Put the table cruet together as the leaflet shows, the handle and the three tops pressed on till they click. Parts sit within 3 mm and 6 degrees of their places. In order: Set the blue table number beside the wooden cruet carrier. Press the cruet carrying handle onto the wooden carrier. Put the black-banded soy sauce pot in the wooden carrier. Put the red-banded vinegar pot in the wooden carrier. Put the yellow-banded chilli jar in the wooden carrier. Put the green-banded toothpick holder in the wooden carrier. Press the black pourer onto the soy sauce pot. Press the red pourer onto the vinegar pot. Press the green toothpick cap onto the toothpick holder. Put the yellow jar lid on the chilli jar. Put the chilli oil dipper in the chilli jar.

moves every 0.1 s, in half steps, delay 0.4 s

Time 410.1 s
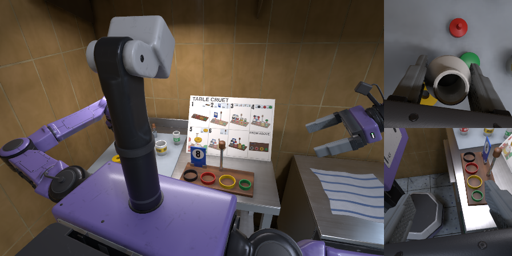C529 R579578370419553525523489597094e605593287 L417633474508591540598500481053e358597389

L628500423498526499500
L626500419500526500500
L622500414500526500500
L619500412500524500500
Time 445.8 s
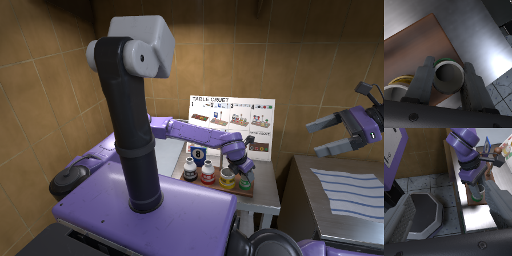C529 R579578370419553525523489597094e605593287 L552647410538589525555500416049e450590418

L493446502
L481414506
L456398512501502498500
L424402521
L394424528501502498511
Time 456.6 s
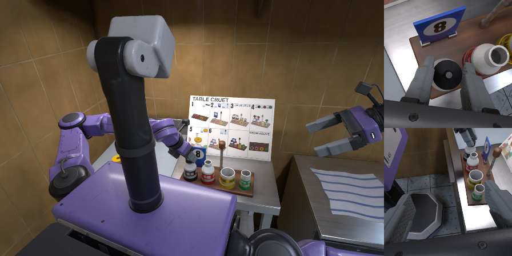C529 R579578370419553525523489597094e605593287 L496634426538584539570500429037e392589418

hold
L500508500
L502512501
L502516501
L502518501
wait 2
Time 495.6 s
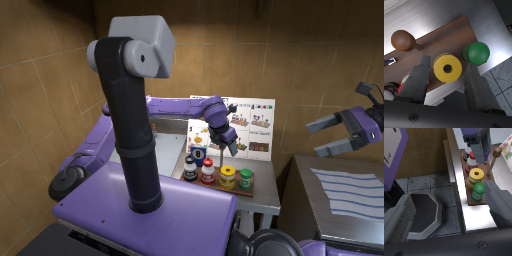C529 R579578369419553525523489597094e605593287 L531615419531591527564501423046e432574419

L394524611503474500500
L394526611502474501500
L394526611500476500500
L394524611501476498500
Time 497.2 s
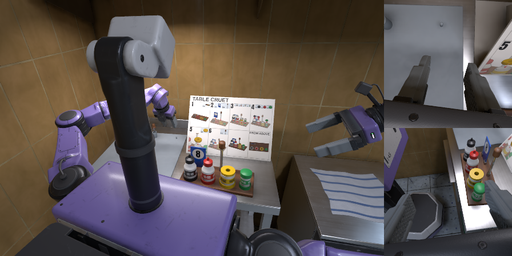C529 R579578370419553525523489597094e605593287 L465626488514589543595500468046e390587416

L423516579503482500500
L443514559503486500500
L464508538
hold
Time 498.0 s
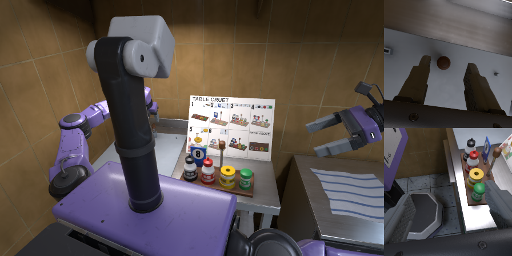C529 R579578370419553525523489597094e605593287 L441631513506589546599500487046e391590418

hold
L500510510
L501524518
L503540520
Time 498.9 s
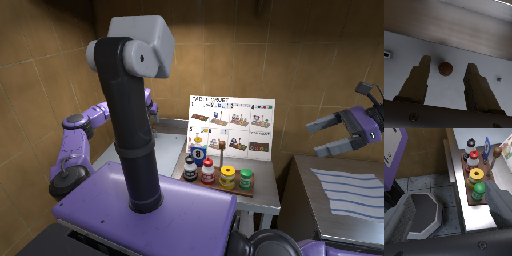C529 R579578370419553525523489597094e605593287 L441634515506589546599500488046e394591419

L500502500
L500500500500500500460
L500500500500500500460
L500500500500500500464
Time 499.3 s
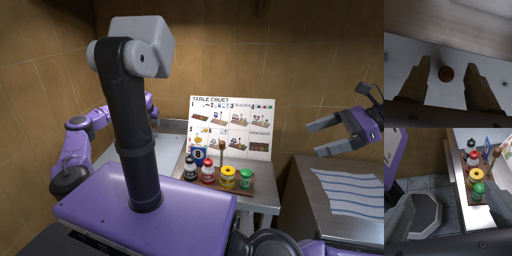C529 R579578370419553525523489597094e605593287 L441640516506588546599500488046e394593419

hold
hold
hold
L501486498
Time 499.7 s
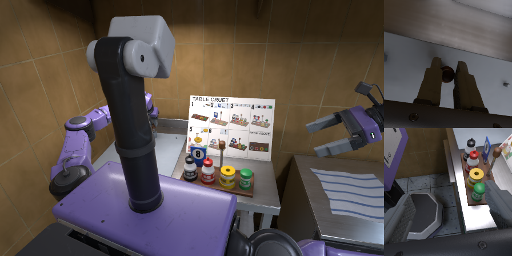C529 R579578370419553525523489597094e605593287 L441640516506588546599500488014e394593419

L500470500
L500450500
L502436497500502500500
L513422490500506500500
L526414475500512500500e499472494
L550416453500518500500e493474492
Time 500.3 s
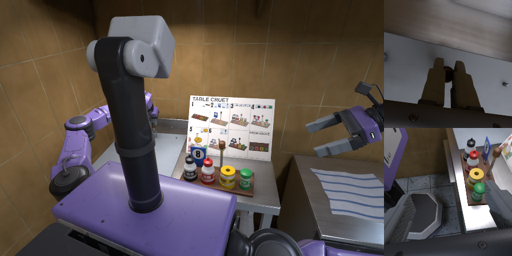C529 R579578370419553525523489597094e605593287 L441638516506588546599500488014e394592419

L575424431500522500500
L592442414500524500500
L601456406500524500500
L605468401500524500500
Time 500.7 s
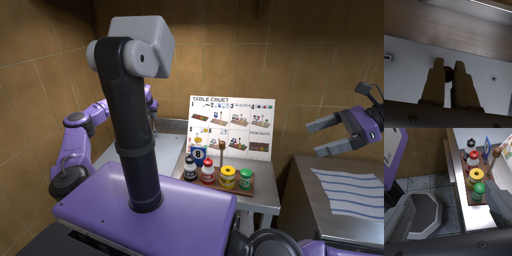C529 R579578370419553525523490597094e605593287 L444626514508588546599500484014e394587418

L607474398499522502500
L608478396497522500500
L607480395497522500500
L605480394498522499500
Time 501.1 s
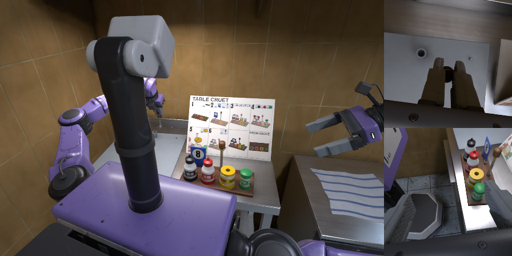C529 R579578370419553525523489597094e605593287 L456617503512588546596500473014e393584417

L603480393500522500500
L600480390500522500500
L597480388500522500500
L595480387500522500500e542484507
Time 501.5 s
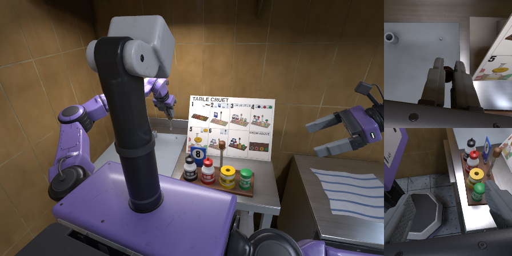C529 R579578370419553525523490597094e605593287 L475613485518588543592501460014e396580417

L594480385500522500500
L592480381498522499500
L589480382498522499500
L586480379498522499500
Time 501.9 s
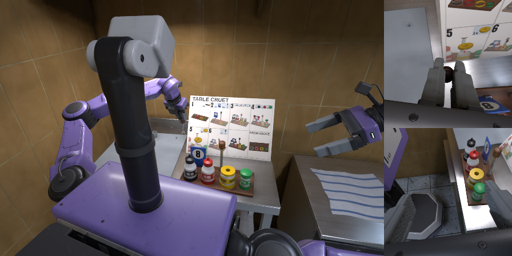C529 R579578370419553525523490597094e605593287 L491610468523588541586501450014e401577418

L584480378500522500500
L583480377500522500500
L583486377500522500500
L583498377500524500500
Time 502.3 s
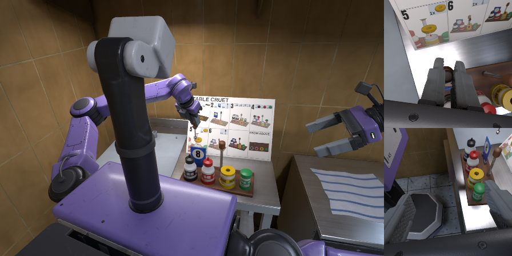C529 R579578370419553525523489597094e605593287 L505606449528588538580501440014e409574419

L579516382500526500500
L566540399500526500500
L551560423498524499500
L530562453498518499500
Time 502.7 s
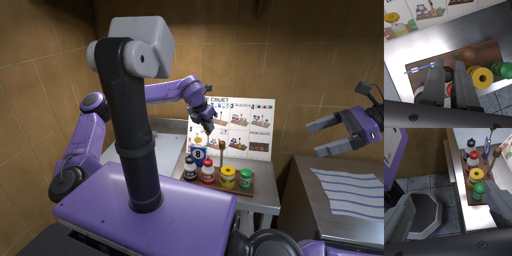C529 R579578370419553525523489597094e605593287 L519603430532588534572501431014e420570418

L515552476498512499500
L506532489
L501516496500504500500
hold
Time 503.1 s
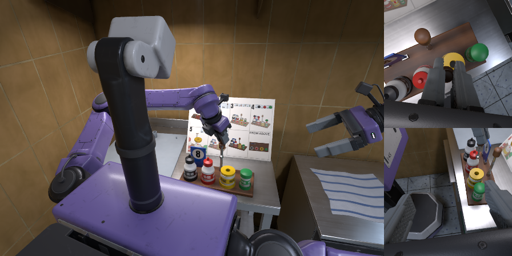C529 R579578369419553525523489597094e605593287 L528608415536588531563501422014e428571418

hold
hold
L511506508
L521512516
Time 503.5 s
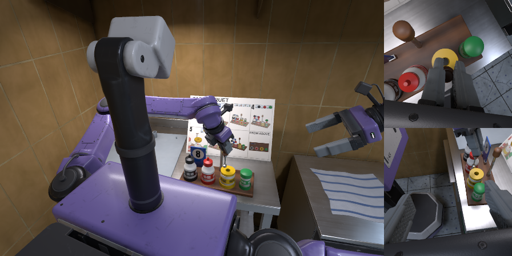C529 R579578370419553525523489597094e605593287 L530615412537588528559501419014e429574419

L524520518
L521524518
L512524511
L506520505
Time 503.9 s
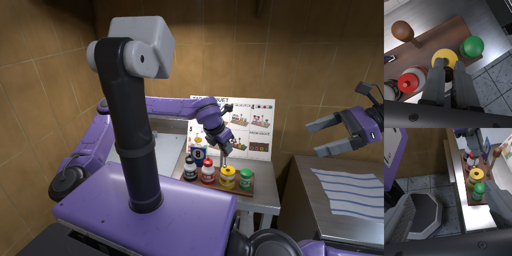C529 R579578370419553525523489597094e605593287 L532616413537588528559501419014e430574419

L502518501
L500518500e501516506
L500528500
L500538500
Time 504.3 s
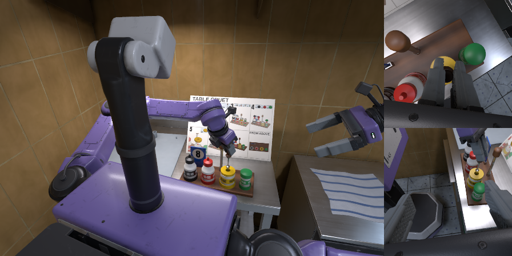C529 R579578370419553525523489597094e605593287 L534620415537588528559501419014e432576420

L500550500
L500554500
L498558499
L498554499
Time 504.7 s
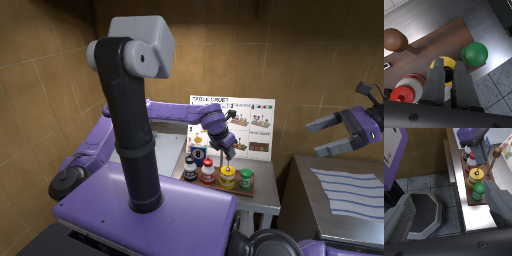C529 R579578370419553525523489597094e605593287 L534624415537588528559501419014e433579421

L498544499
L500532500
L500520500
hold
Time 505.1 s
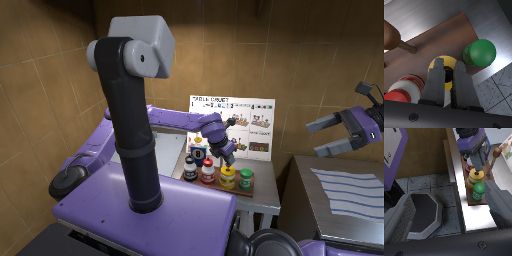C529 R579578370419553525523489597094e605593287 L535632415537588528559501419014e433583422

hold
hold
hold
L500500500500500500512
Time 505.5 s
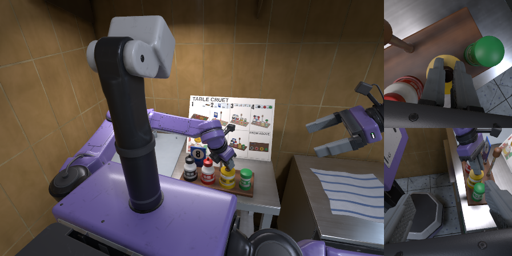C529 R579578370419553525523489597094e605593287 L535637415537588528559501419014e433585422

hold
hold
hold
L498492499
L498480499
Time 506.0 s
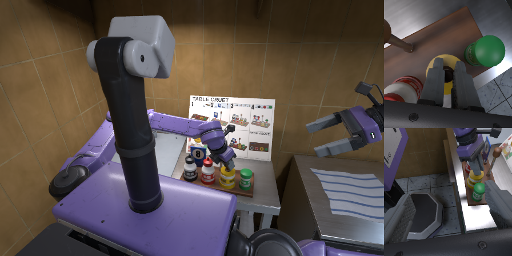C529 R579578370419553525523489597094e605593287 L535637415537588528559501419026e433585422

L500456500
L500426500
L498400499500500500540
L494384495500500500540
L489384492500500500540
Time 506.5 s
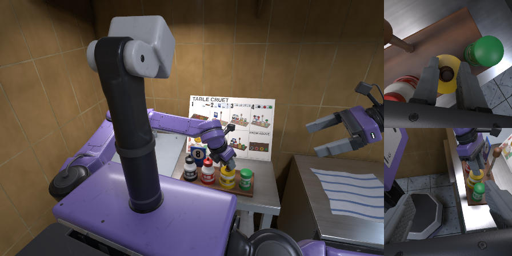C529 R579578370419553525523489597094e605593287 L534634415537588528559501419026e433584422

L484394488500500500533
L481414488
L484438488
L489462492
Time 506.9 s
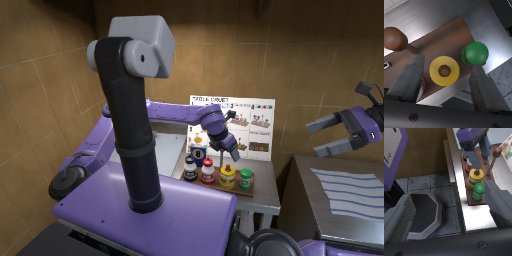C529 R579578370419553525523489597094e605593287 L534618415538588528559501419070e432576420

hold
hold
hold
hold
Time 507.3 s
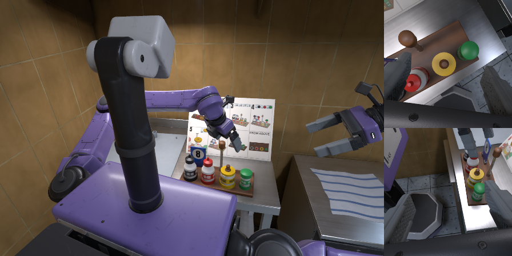C529 R579578370419553525523489597094e605593287 L531606413538588528559501419094e430570418

hold
hold
hold
hold
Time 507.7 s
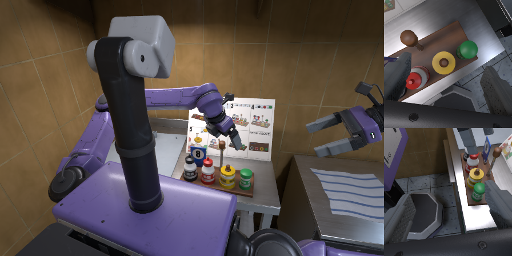C529 R579578370419553525523489597094e605593287 L531605413538588528559501419094e430570417

hold
hold
hold
hold
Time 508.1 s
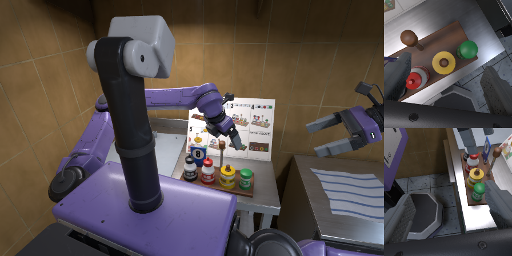C529 R579578370419553525523489597094e605593287 L531605413538588528559501419094e430570417

hold
hold
hold
hold
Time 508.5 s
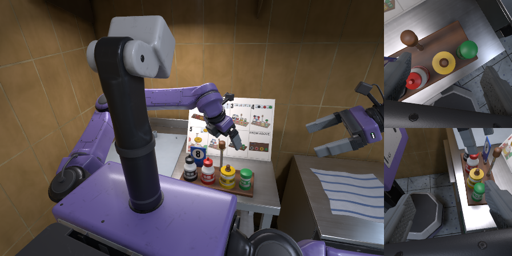C529 R579578370419553525523489597094e605593287 L531605413538588528559501419094e430570417

done
